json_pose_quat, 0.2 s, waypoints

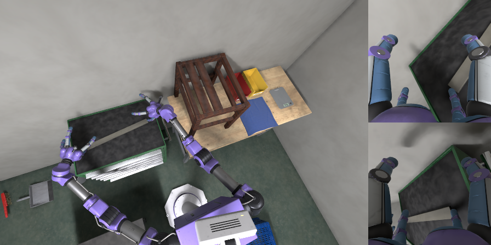R 922 93 93, 62 47 -62, -72 3 -69, 195, tips 0 -110 179, 110 0 179, 2 108 180, -110 0 179. L 835 606 112, 83 -34 -44, -30 -94 15, 195, tips 0 110 179, 110 0 179, 0 -110 179, -109 -7 179. Camera 280 141 1355, 30 -22 -93, -39 -92 9
{"right": {"position": [0.922, 0.093, 0.093], "rotation": [0.423, -0.690, 0.579, -0.095], "gripper": 0.195, "thumb": [0.000, -0.110, 0.179], "index": [0.110, 0.000, 0.179], "middle": [0.002, 0.108, 0.180], "ring": [-0.110, 0.000, 0.179]}, "left": {"position": [0.835, 0.606, 0.112], "rotation": [0.143, 0.843, -0.094, 0.510], "gripper": 0.195, "thumb": [0.000, 0.110, 0.179], "index": [0.110, 0.000, 0.179], "middle": [0.000, -0.110, 0.179], "ring": [-0.109, -0.007, 0.179]}}

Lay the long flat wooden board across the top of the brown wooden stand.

{"right": {"position": [0.924, 0.095, 0.092], "rotation": [0.430, -0.684, 0.581, -0.096], "index": [0.109, 0.000, 0.179], "middle": [-0.003, 0.113, 0.178], "ring": [-0.109, 0.000, 0.179]}, "left": {"position": [0.837, 0.601, 0.111], "rotation": [0.158, 0.837, -0.080, 0.517], "ring": [-0.117, 0.003, 0.176]}}
